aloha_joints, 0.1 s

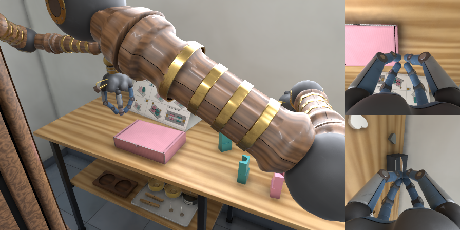R joints 99 64 -104 105 51 -31 55, 699 -585 980, 81 6 -58, 48 -64 60, 3, tips 0 -11 178, 11 0 178, 0 11 179, -11 0 179. L joints 46 70 -106 127 63 -90 38, 492 107 942, 2 1 -100, -70 71 -1, 18, tips 0 19 179, 18 0 179, 0 -19 179, -19 0 179. Torso joints 429. Base. Camera -243 -589 1425, 76 44 -47, 48 -87 -4
[0.804, 1.221, -1.844, 2.212, 1.103, -1.574, 0.661, 0.09, 0.000, 0.019, 0.179, 0.018, 0.000, 0.179, 0.000, -0.019, 0.179, -0.019, 0.000, 0.179, 1.727, 1.121, -1.807, 1.839, 0.892, -0.543, 0.967, 0.02, 0.000, -0.011, 0.178, 0.011, 0.000, 0.178, 0.000, 0.011, 0.179, -0.011, 0.000, 0.179, 0.429, 0.000, 0.000, 0.000]

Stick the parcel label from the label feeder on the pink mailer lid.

[0.803, 1.222, -1.841, 2.213, 1.106, -1.575, 0.662, 0.09, 0.000, 0.019, 0.179, 0.019, 0.000, 0.179, 0.000, -0.018, 0.179, -0.019, 0.000, 0.179, 1.696, 1.206, -1.855, 1.922, 0.950, -0.583, 0.944, 0.00, 0.000, -0.005, 0.175, 0.000, 0.000, 0.172, -0.001, 0.000, 0.172, 0.001, -0.001, 0.172, 0.427, 0.000, 0.000, 0.000]
